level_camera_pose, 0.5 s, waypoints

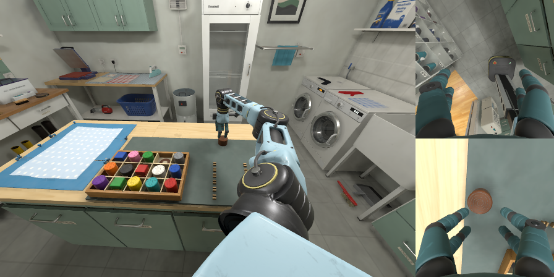R 78 476 659, -1 100 -1, 12 0 -99, 52, tips 18 -34 131, 19 34 131, -19 34 131, -19 -34 131. L -432 245 -150, 0 100 0, 54 0 84, 112, tips 19 66 131, 19 -66 131, -19 -66 131, -19 66 131. Base. Head -57 38. Camera 584, 0 62 78, 100 0 0
R520619415499600499512500401052t500500500i500500500m500500500r500500500 L392561213500600500554500584112t500500500i500500500m500500500r500500500 B500500500 E500500

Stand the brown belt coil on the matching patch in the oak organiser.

R524623418500600500513500401052
